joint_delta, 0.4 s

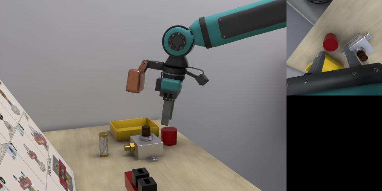R joints 54 -17 122 0 66 0, 321 -360 80, 9 -13 -99, 81 58 0, 54. Camera 873 197 301, -63 -75 -19, -77 64 -2

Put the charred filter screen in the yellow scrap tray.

R436443542501314497500
